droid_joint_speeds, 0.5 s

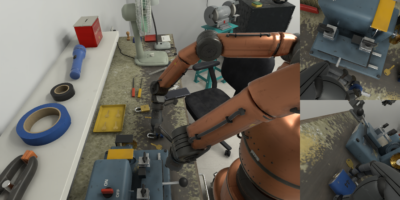R joints 6 79 -20 62 -123 -50 48, 560 -141 15, 2 6 -100, 19 98 6, 40, tips 14 18 106, 19 70 107, 3 70 106, -8 34 56. L joints -2 46 -8 99 10 30 56, 506 91 186, -15 -79 -59, -36 -51 78, 1, tips 13 -31 104, 20 -44 106, 6 -44 105, -8 -36 47. Torso joints 202. Camera 546 473 768, 5 -75 -66, -100 -1 -7

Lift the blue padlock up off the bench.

[0.00, 0.00, 0.00, 0.00, 0.00, 0.00, 0.00, 0.70, -0.007, 0.029, -0.007, 0.002, 0.004, 0.003, -0.006, -0.008, 0.005, 0.000, 0.000, 0.000, 0.00, 0.00, 0.00, 0.00, 0.00, 0.00, 0.00, 1.00, 0.003, 0.001, 0.002, 0.000, 0.000, 0.000, 0.000, 0.000, 0.000, 0.000, 0.000, 0.000, 0.000]
